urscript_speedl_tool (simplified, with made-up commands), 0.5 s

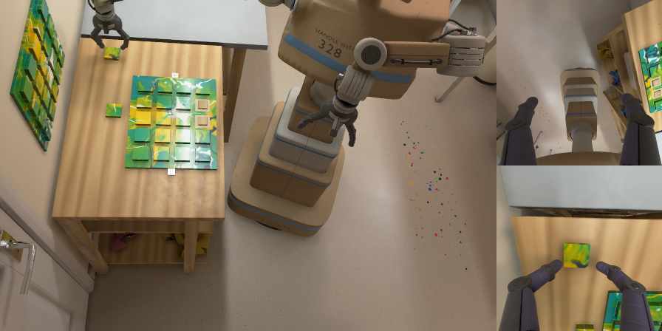R -308 1277 1066, 0 100 0, 100 0 2, 52, tips 0 -35 146, 0 34 146. L 360 1033 621, 0 100 0, -95 0 31, 126, tips 0 75 146, 0 -74 147. Base. Camera 1328, 12 89 44, 99 -14 0

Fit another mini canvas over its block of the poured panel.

right: speedl(in_tool([0.003, -0.007, 0.019, 0.00, 0.01, 0.05]), a=5)
right: rq_move(149)
right: set_thumb([0.000, 0.000, 0.000])
right: set_index([0.000, 0.000, 0.000])
left: speedl(in_tool([-0.002, 0.000, -0.001, 0.00, 0.00, 0.00]), a=5)
left: rq_move(0)
left: set_thumb([0.000, 0.000, 0.000])
left: set_index([0.000, 0.000, 0.000])
set_base([0.000, 0.000, 0.000])
